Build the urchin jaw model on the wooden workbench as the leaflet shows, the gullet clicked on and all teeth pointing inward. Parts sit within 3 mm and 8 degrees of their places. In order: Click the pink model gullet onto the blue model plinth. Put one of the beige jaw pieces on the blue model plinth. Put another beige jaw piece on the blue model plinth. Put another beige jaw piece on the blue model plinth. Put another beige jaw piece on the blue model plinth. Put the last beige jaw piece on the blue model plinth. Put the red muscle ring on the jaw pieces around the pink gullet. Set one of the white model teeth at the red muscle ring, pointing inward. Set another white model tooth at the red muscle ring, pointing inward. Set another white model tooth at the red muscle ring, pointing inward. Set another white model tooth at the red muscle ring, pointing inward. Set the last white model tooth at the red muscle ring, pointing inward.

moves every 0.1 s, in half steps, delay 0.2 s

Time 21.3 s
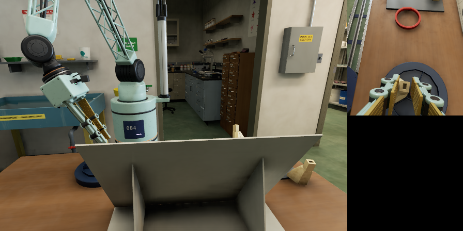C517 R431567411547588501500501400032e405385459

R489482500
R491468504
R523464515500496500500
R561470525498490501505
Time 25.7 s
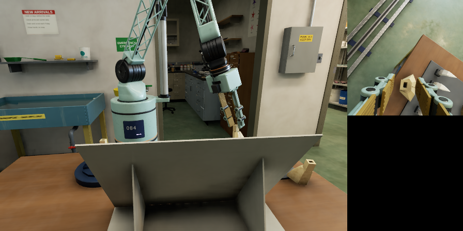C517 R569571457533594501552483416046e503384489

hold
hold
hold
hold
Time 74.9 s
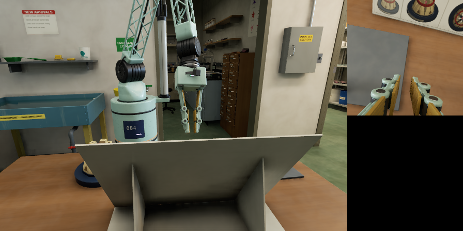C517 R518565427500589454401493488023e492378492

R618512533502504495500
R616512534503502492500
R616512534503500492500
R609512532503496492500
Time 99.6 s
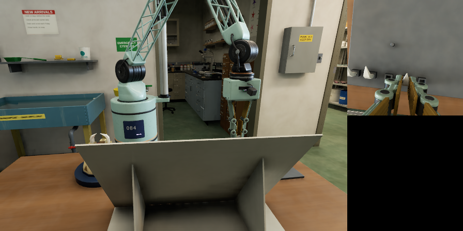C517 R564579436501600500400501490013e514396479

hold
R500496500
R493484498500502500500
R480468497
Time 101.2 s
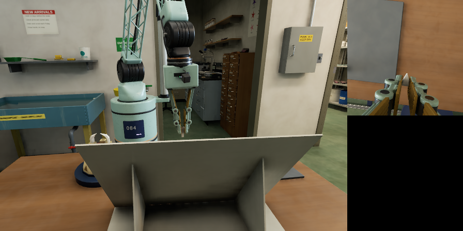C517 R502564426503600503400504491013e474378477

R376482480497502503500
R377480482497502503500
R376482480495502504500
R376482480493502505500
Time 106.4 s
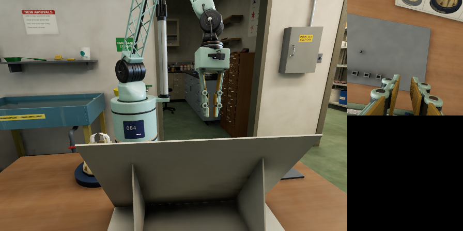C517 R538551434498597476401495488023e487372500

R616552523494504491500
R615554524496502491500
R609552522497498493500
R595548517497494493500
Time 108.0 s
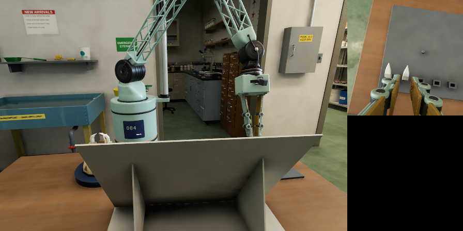C517 R584578441502596472401499489023e527396497

R502522493
R499510498
R500504500
hold
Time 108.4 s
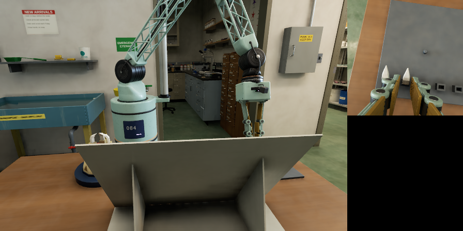C517 R584584440502596472400499490023e531401494

R500500500500500500477
hold
hold
hold
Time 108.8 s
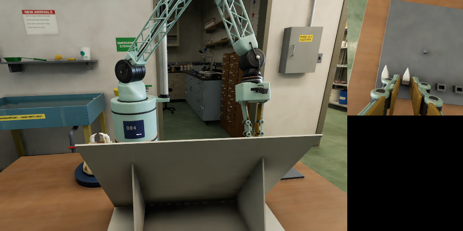C517 R584584440502596472400499490023e531401493

hold
hold
R500498500
R502486499
R501476497
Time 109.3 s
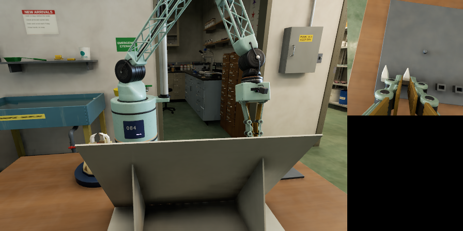C517 R584584440502596472400499490013e531401493

R499472498
R499478498
R500486500
hold
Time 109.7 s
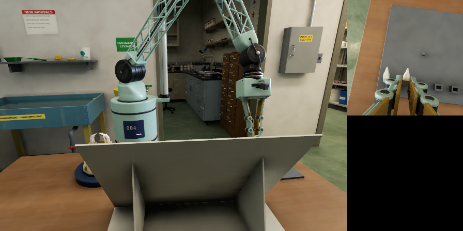C517 R584580439502596472400499490013e529399495

hold
R495484498
R483468494500502500500
R451466485502510499500
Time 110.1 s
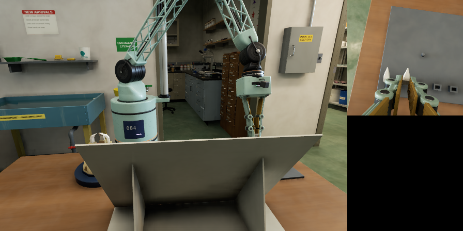C517 R584578439502596472400499490013e528398495

R421476473503520501500
R398482465503532503500
R391484463504542505500
R388484462503552507500
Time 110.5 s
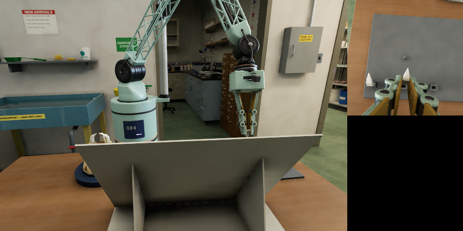C517 R571572435500596473400500501013e519392494

R391484463503560507500
R394484464502562506500
R394486464500562506500
R396486465501562508500
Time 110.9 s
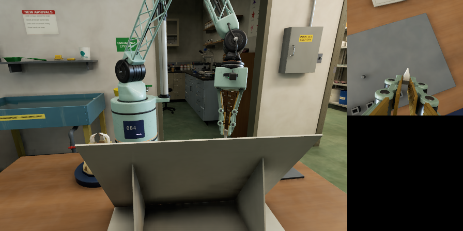C517 R547568427489597478408499540013e508388488

R398486465501562508500
R398486465498562507500
R399486467498562507500
R401486468498562507500
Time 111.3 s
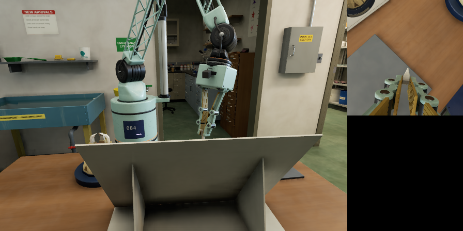C517 R524565419479597487437496578013e498386481

R403486465498562507500
R403486467499562509500
R403486467499562509500
R403488467498562507500
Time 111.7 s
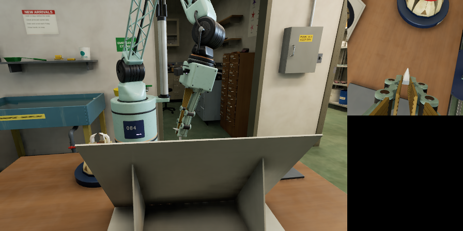C517 R502562412473596499480496598013e487385473

R403488467498560507500
R405486466498560507500
R404486469499560509500
R401486468499560509500
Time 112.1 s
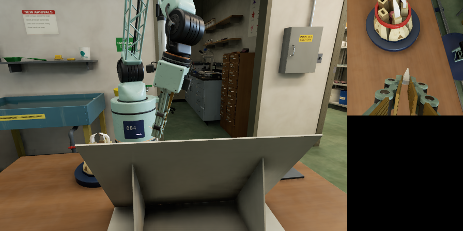C517 R481559405473595512527496596013e474386464

R399488467499558509500
R396486464498552507500
R396488465496544506500
R409494476498532505500
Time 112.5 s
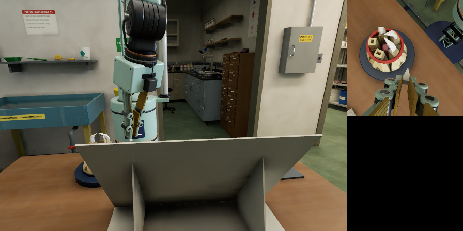C517 R459555398477594524567498574013e460388456

R423504485500520504500
R451514496500508504500
R474520504
R491514506
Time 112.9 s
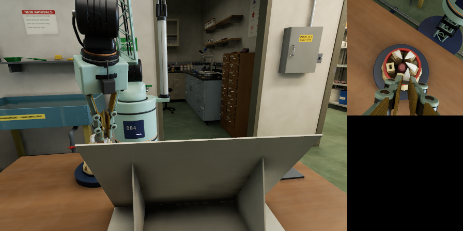C517 R440555393482594528582498557013e445390451

hold
hold
hold
R500508500
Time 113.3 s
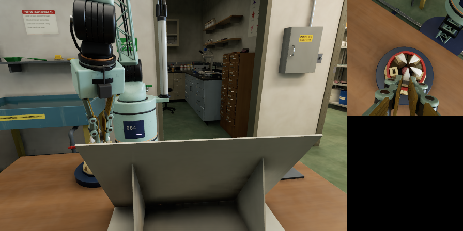C517 R438557394481594528582500557013e444391450

R499516503500502500500
R500520500
R500520500502500499500
R500518500502500499500
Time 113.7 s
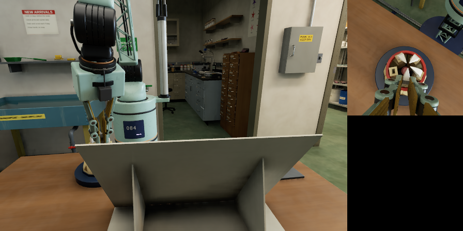C517 R438559394481594528583500556013e444391449

R500516500
R500510500
R500504500
hold
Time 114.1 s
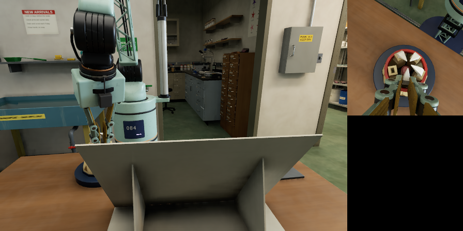C517 R438563394481594529583499556013e445394446

hold
R500500500501500502514
R500500500501502502510
hold
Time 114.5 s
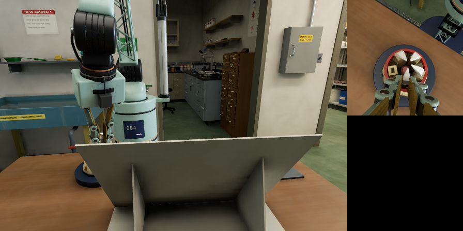C517 R438563394481594529583500556013e445394445

hold
hold
hold
R503492497
R505474491
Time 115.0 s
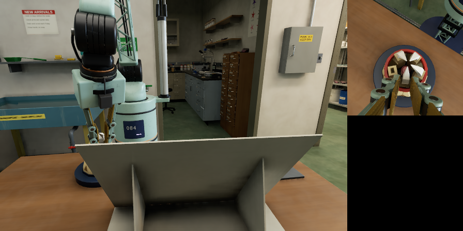C517 R438563394480594530583500556023e445394445

R521464494500496500500
R544468502499490498500
R572482515500480500500
R597498529502468499500
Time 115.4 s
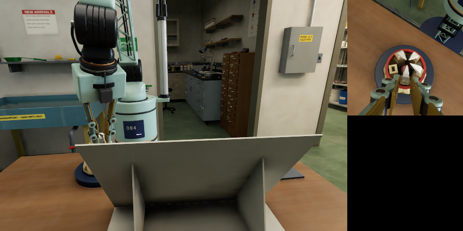C517 R439558393480594529582500557023e446392448

R613510537504456499500
R615512541503446497500
R612510540502440495500
R607510538503438492500
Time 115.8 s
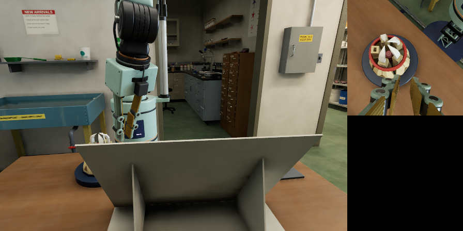C517 R460557398474593524567499575023e460390453

R604510536503438492500
R604510536503438492500
R606510536503436492500
R604512536503436492500
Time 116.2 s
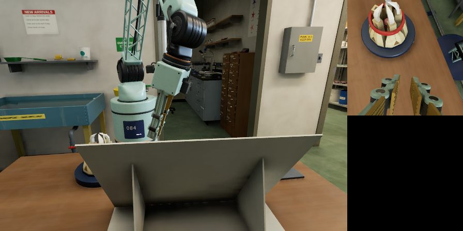C517 R484560407467594512525496597023e477388463

R605510538503438490500
R609510537501438491500
R608510535502436493500
R609512537502436495500
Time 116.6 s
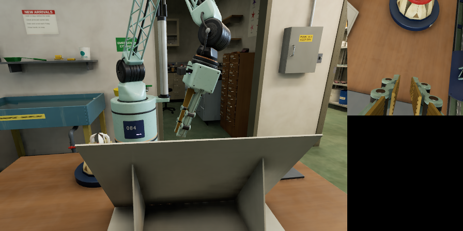C517 R507562415468595497475494597023e492387473

R610512539503438492500
R614512539503438492500
R613510537502436493500
R616512538500436494500
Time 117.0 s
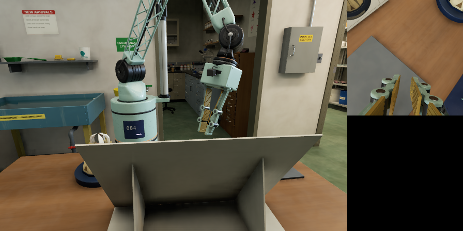C517 R532564423474595484432494573023e504387484

R616512538500436494500
R619512539499438492500
R619512539499444492500
R616512538499452492500
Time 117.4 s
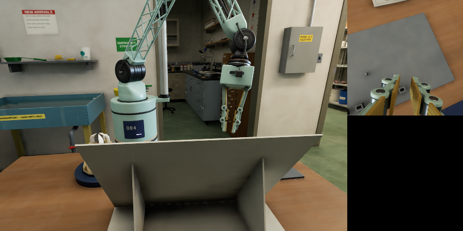C517 R557567432486596474406495533023e514389493

R608512535499462492500
R595512529499474492500
R569514522499484492500
R541522512
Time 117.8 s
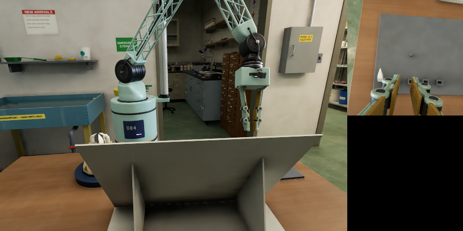C517 R583570441498595470400497496023e524393500

R519518503500498496500
hold
hold
hold
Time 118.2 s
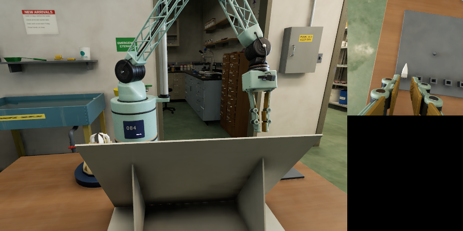C517 R593573445502595469401499489023e530397502

hold
R500514494
R502530489501502502500
R504542483
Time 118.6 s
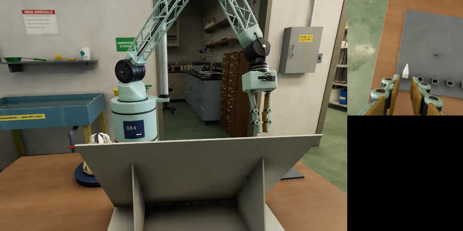C517 R594573445503595470401500489023e530397501

R502540484500502500500
R500532489
R502524493
hold
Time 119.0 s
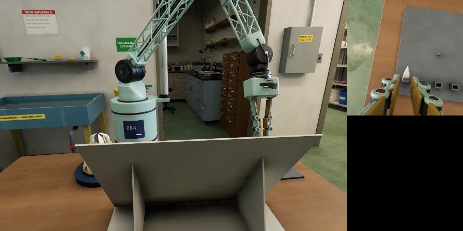C517 R594581442502595470400499490023e534403497

hold
hold
R500500500500500500477
hold
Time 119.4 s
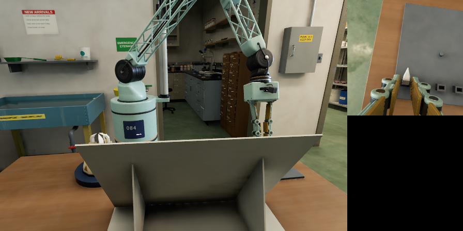C517 R594584441502595470400499490023e536404496

hold
hold
R499498498
R499488498
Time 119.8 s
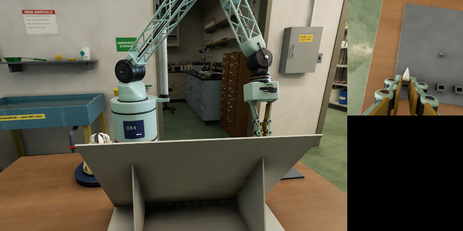C517 R594584441502595470400499490013e536404496

R499476498
R499472498
R499476498
R502486499
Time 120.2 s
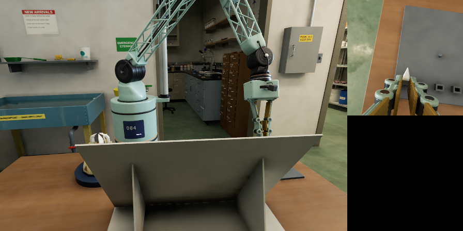C517 R594582440502595470400499490013e534403497

hold
hold
hold
R493482498
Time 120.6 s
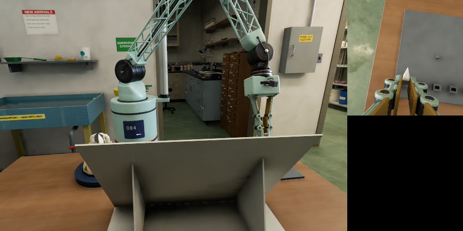C517 R594578440502595470400499490013e533401497

R483466494
R449464486501500504500
R417472475503498507500
R396474470505488513500
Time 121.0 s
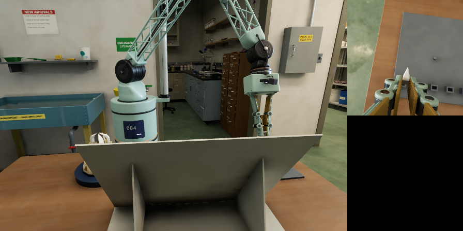C517 R592575440502595470400499490013e530398498

R387474469507478519500
R389478468509470524500
R393480469511462528500
R403480471513458527500
